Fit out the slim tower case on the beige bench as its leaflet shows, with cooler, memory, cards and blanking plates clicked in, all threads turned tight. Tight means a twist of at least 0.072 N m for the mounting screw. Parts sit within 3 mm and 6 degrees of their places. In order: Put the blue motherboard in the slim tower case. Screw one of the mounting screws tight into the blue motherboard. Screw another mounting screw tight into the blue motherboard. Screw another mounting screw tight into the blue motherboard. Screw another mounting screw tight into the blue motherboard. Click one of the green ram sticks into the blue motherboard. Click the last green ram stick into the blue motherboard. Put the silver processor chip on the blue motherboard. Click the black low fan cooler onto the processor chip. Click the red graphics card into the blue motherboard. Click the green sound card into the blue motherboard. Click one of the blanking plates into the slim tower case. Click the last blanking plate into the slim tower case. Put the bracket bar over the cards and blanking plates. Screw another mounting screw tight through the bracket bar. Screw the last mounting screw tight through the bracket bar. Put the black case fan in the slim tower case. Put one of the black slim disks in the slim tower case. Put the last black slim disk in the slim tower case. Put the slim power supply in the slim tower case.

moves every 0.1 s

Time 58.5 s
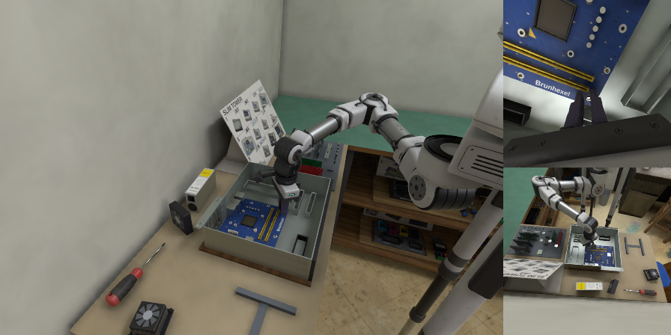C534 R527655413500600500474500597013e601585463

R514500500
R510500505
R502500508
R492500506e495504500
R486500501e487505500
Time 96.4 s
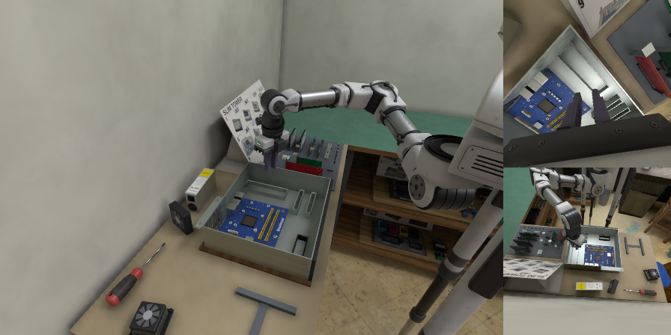C534 R519630440500600500575500566019e606575462

R543501536500493500500
R543500536500492499500
R543500536500492499500
R543500536500492500500e541512494
R543501536500493500500e540511492
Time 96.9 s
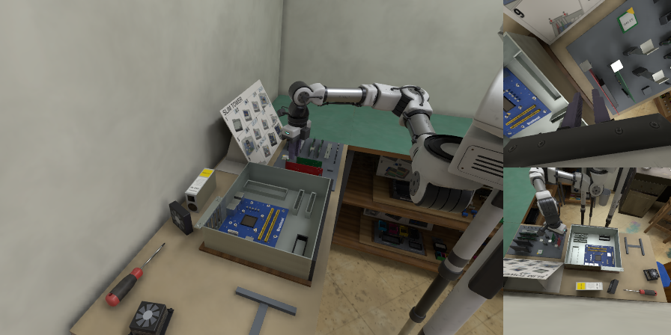C534 R541630460500600500565500576019e631580461

R543500536500493500500e537509490
R543500536501492499500
R543500536501492499500
R543500536500493500500
R543500536500493500500
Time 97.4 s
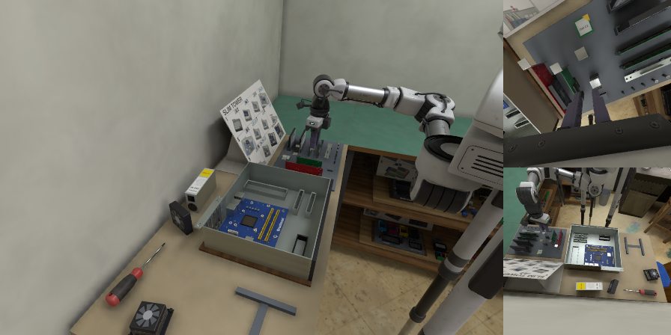C534 R564630479500600500554500584019e649584455

R543500536500492500500
R542500535500492500500
R543500535500492500500
R543501535501493499500
R541505534501493499500
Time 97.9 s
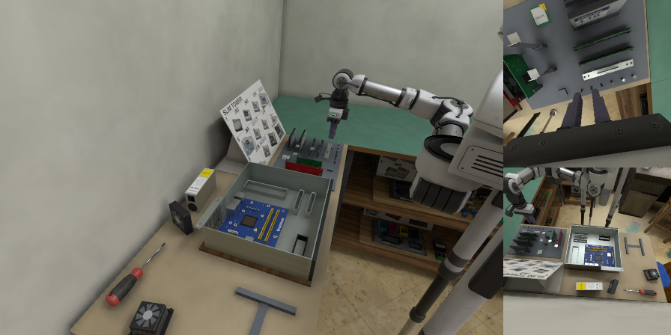C534 R586630498500600499542501591019e660586450

R536511531500493500500
R525523521500495500500
R512532510
R503534503
R501529501
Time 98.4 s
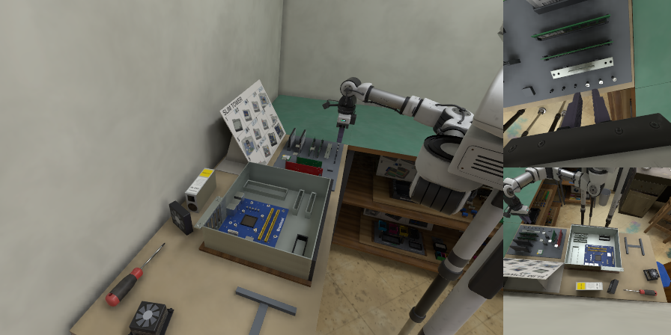C534 R597642508500600499535501594019e663593448

R500517500
R500506500
hold
hold
R500505500
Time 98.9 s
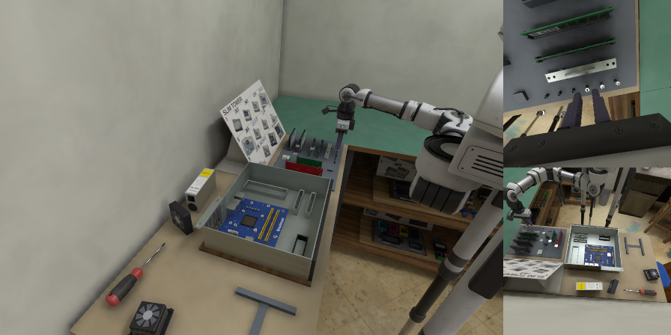C534 R597647508500600500535500594019e664595448

R500511500
R500513500
R499511500
R500509500
R500508500
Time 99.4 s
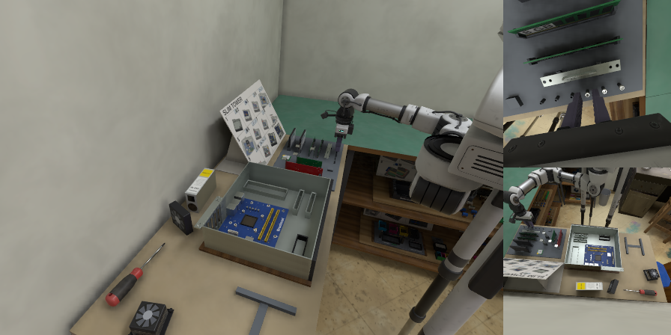C534 R597652508500600500535500594019e664598448

R500505500
hold
hold
R500500500500500500481
hold
hold
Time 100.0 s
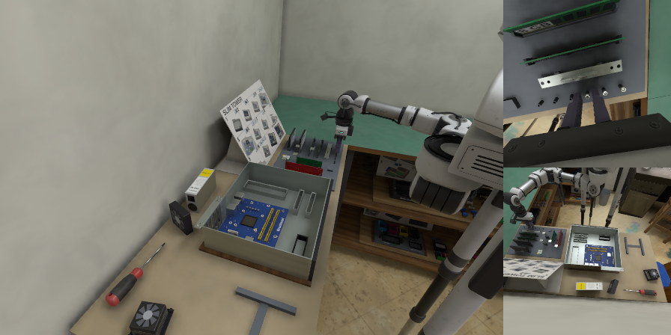C534 R597654508500600500535500594016e664598448

hold
hold
hold
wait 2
R500487500e499498501
R500473500
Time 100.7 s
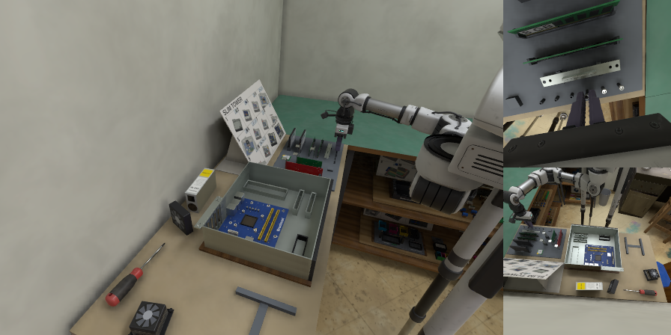C534 R597650508500600500535500594008e664598448

R499459498
R496452496
R485454487500502500500
R474465476500505500500e493473501
R465481468500507499500e492471500
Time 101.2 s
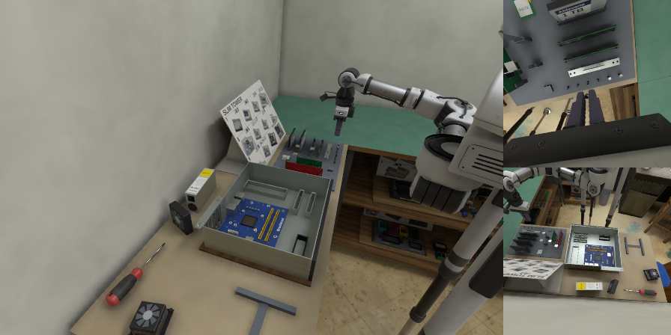C534 R589629501500600500540500592008e662586448

R460493464500507500500e489479503
R458499463499507500500
R458501462499507500500
R458501462499507501500
R458500462500507501500
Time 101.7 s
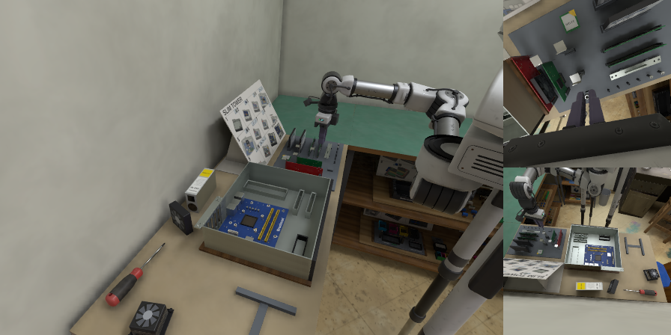C534 R570629482501600500550500586008e654579452

R459500463500507500500
R458500462500507500500
R458500462500507500500
R459500462499507501500e466497512
R459500462499507501500e463503513
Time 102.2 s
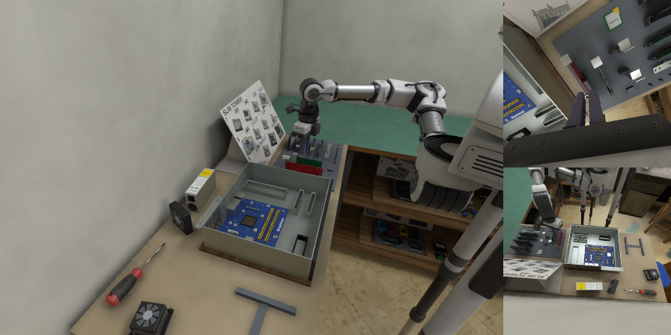C534 R547629460501600500562500578008e638574457

R459500463500507500500e460501512
R458500463500507500500
R458500462500507501500
R458500462500507501500
R459500462500507500500
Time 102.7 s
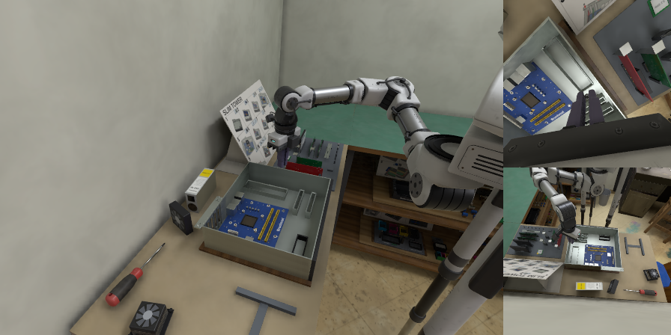C534 R525629440501600500572499570008e615572461

R459500462499508500500
R459500463499507500500
R458500463500507501500
R458500462500507501500
R459500462500507500500
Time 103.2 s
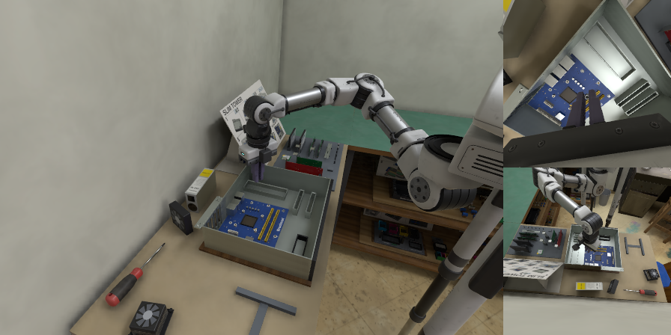C534 R506629421501600500580499560008e588568456

R459500462500507500500
R459503463500508501500
R462509465500507501500e456507481
R471519474500505501500
R481530483
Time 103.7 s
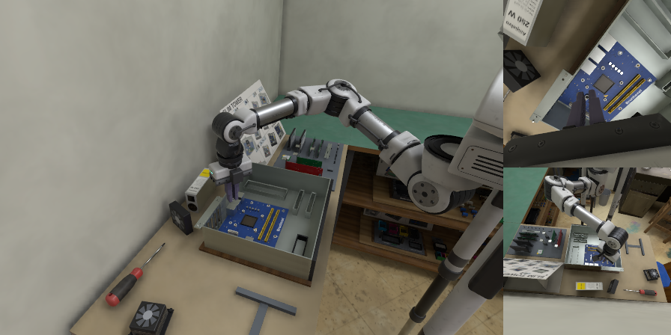C534 R485634402501600500587499550008e565570446

R491536493500501500500
R497538497
R500535500
R500529500500500501500
R500517500
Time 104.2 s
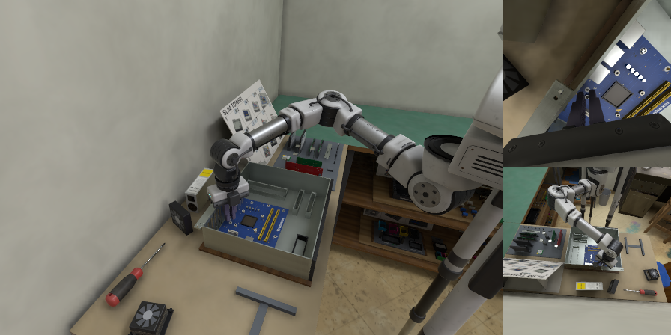C534 R484652401501600500587499549008e560578446

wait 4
R500500500
hold
hold
R500504501
R500508502
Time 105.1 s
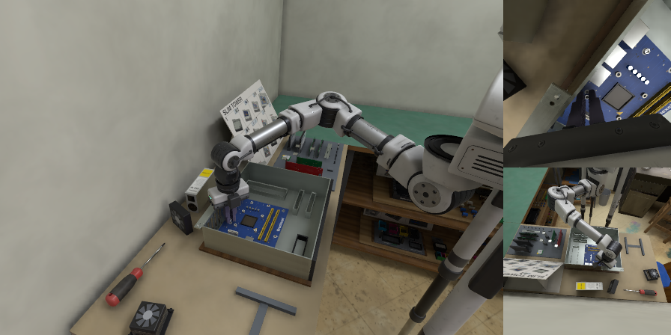C534 R484653401501600500587499549008e560579446

R500509501
R500507500
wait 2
R500501500500500500510
R500501500500500500504
hold
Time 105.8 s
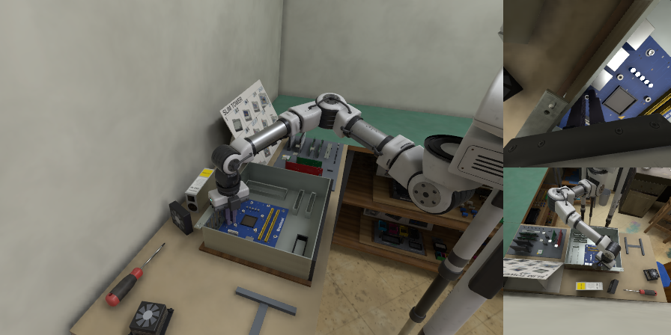C534 R484655401500600500587500549008e560580447

hold
hold
hold
hold
hold
R500500501500497499500
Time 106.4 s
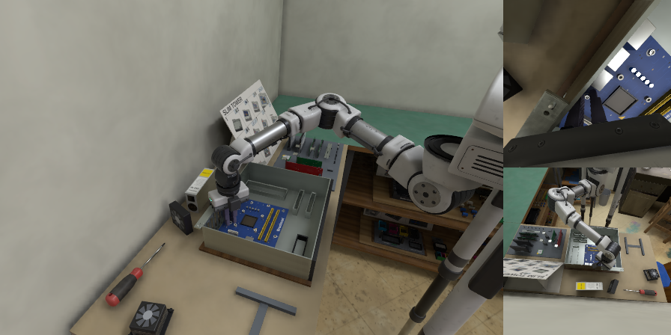C534 R484656401500600500587500549012e560581447

R500500501500479499500
R499501500500463500500
R494500500500471501500
R491500500500488500500
R498500496
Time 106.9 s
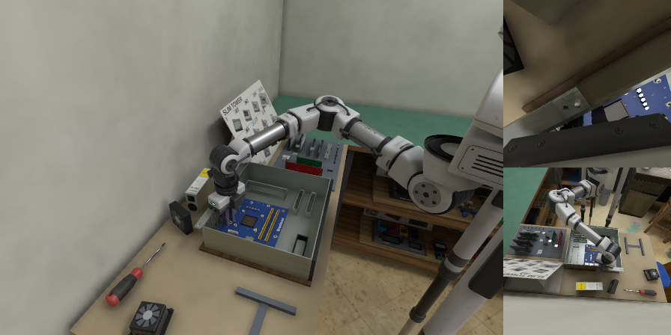C534 R483656402501600500563499578013e559582446

R506500491
R511500494
R510500502
R500500510
R491500512
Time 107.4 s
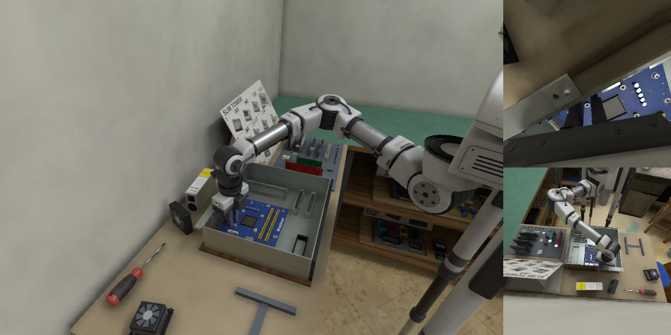C534 R485656401501600500562500579013e561582447

R488500506
R490500498
R500500490
R509500488
R512500493
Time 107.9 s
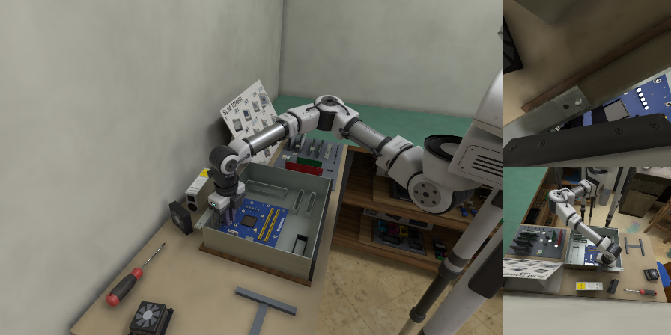C534 R484656401501600501563498578012e559582446

R509500502
R500500510
R491500512
R488500507
R490500498
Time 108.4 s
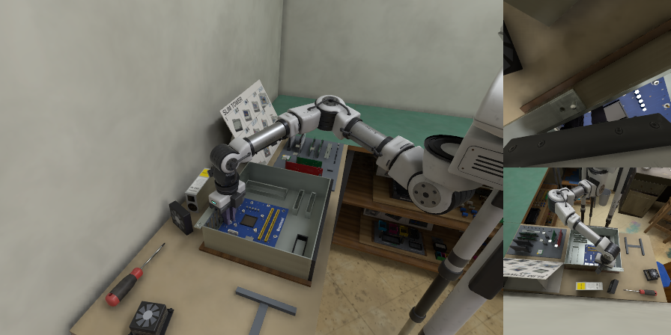C534 R483656403501600500562499578012e560582447

R500500490
R509500488
R511500493
R509500502
R500500510
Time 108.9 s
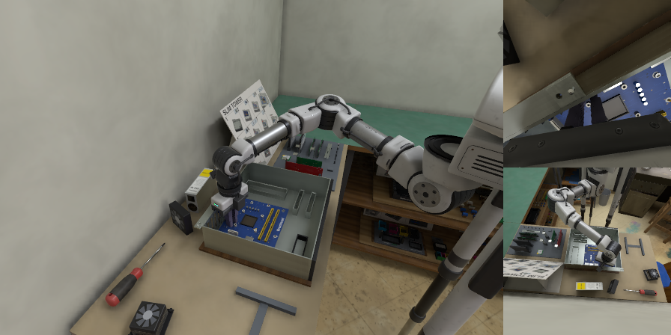C534 R486656401501600500562499578012e561582447

R491500512
R489500506
R491500497
R500500490
R508500488
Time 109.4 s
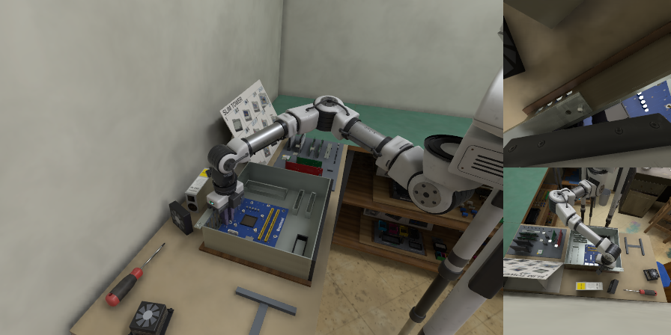C534 R483656402501600501563499578013e559582446

R511500493
R510500502
R501500510
R492500512
R494500506
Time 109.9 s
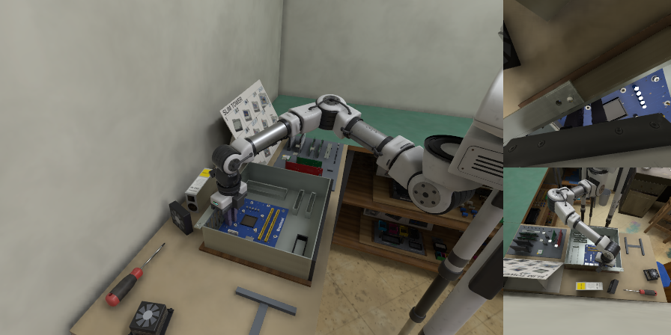C534 R484656402501600500562500578013e560582447

R499500498500504500500
R502500495500521500500
R501500497501537500500e500496499
R500500499501529500500
R500501500500512500500
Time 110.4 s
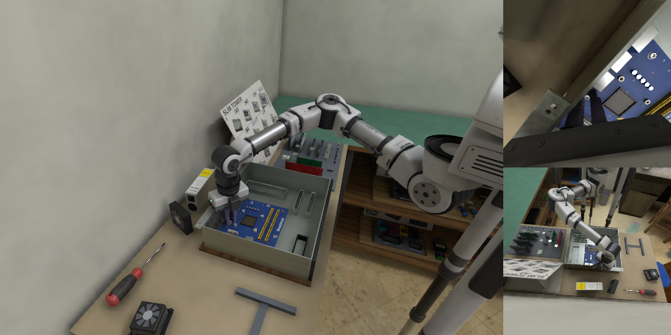C534 R484656401501600500586499551012e560581447

hold
hold
hold
R500500501500496500500
R500500501500479500500
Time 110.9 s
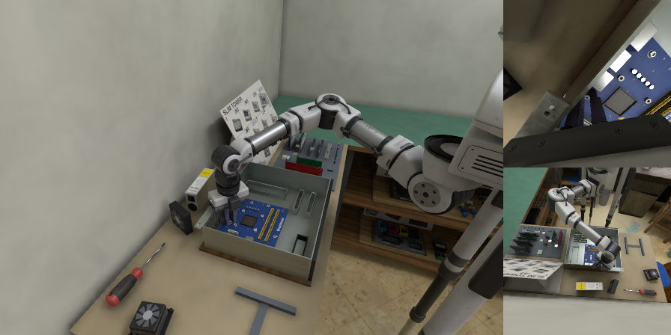C534 R484656401501600500584499554012e560581447

R499500501500463500500
R495500500500471500500
R491500500500488500500
R498500495
R506500491
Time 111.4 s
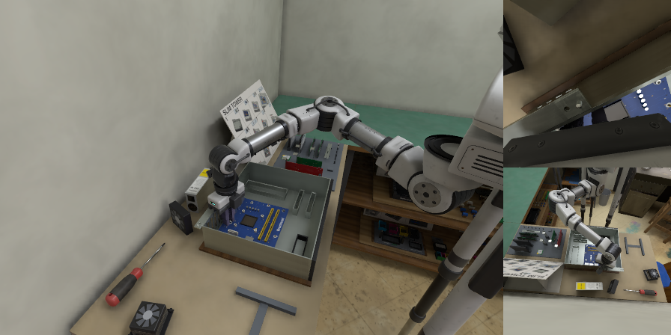C534 R483656402501600500562499578013e559583446

R511500494
R509500502
R500500510
R491500512
R489500506
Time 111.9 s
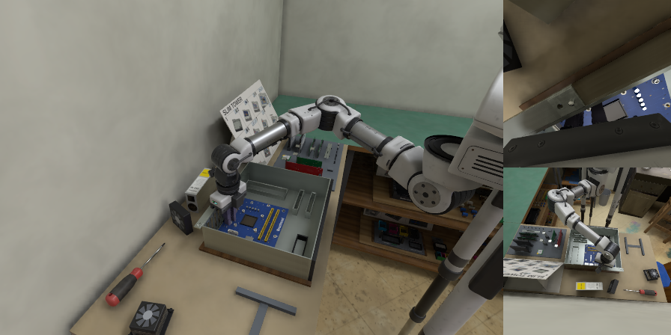C534 R483656403501600500562500578012e561582447

R491500497
R500500490
R508500489
R511500494
R510500502
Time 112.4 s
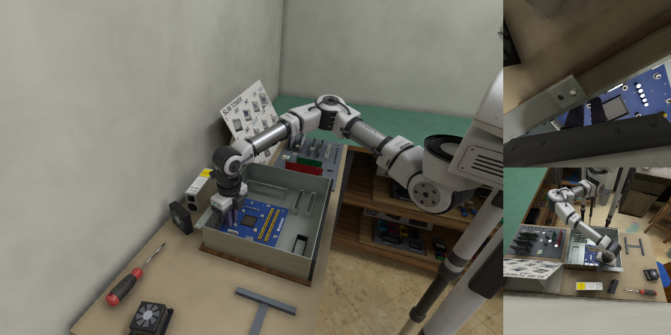C534 R485656401501600500562499578012e560582447

R501500510
R492500512
R488500506
R491500497
R500500490
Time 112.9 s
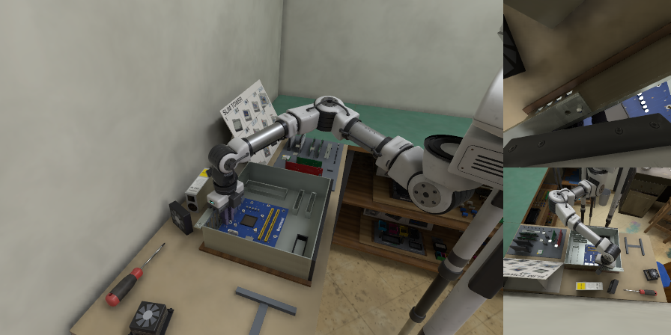C534 R482656402501600500563499578013e559583446

R509500488
R512500494
R509500502
R500500510
R491500512
